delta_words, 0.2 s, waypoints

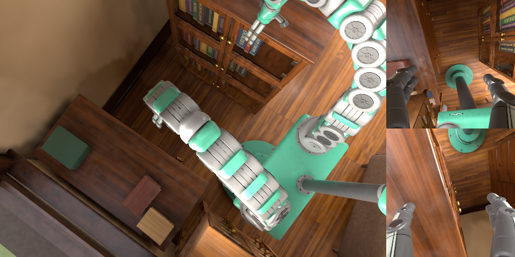R 262 951 565, 0 100 0, -72 0 -69, 126, tips 0 -75 146, 12 74 147, -12 74 147. L -106 1003 233, 3 100 3, 73 -4 68, 120, tips 0 69 146, 12 -68 147, -12 -68 147. Camera 1336, -1 99 16, 100 1 0

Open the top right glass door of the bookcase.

R left 4 up 1 near 9 ccw 3 L right 20 down 15 away 28 tipaway 6 ccw 1 tipright 5 close 18t500490500i500511500m500511500
